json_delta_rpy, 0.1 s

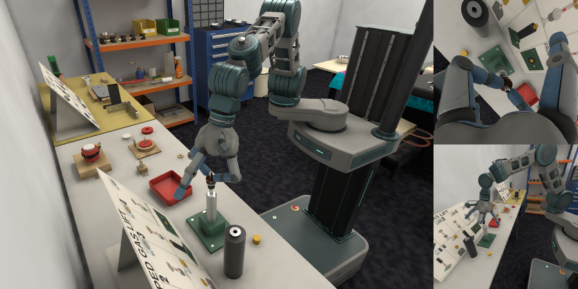R 625 131 961, 24 9 -97, 36 -93 0, 16, tips 0 -18 127, 109 0 149, 0 18 127, -109 0 150. Base. Camera 851 593 1403, -40 -75 -54, -88 47 0

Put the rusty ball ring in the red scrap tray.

{"arm": {"position": {"x": 0.0, "y": 0.0, "z": 5.7}, "grip": 0.08, "index": {"index_x": -1.1, "index_y": 0.0, "index_z": 0.7}}}
